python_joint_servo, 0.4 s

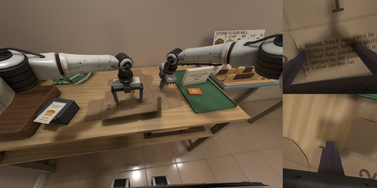R joints 103 21 -126 66 -73 53 -62, 645 -172 15, 27 5 -96, -94 -21 -28, 0. L joints 95 14 -106 76 -81 77 -114, 515 49 15, 1 0 -100, 10 -100 0, 127. Torso joints 290. Base. Head -3 46. Camera 148 -5 460, 69 -3 -72, -5 -100 0
right.servo_j([1.796, 0.366, -2.199, 1.158, -1.278, 0.931, -1.085])
right.gripper.move(0.000)
left.servo_j([1.666, 0.238, -1.857, 1.330, -1.419, 1.336, -1.983])
left.gripper.move(0.127)
torso.move(0.290)
base.move(0.000, 0.000, 0.000)
head.move(-0.051, 0.804)

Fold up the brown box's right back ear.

right.servo_j([1.795, 0.511, -2.157, 1.350, -1.419, 0.755, -0.831])
left.servo_j([1.641, 0.237, -1.871, 1.326, -1.428, 1.316, -1.996])
left.gripper.move(0.128)
torso.move(0.288)
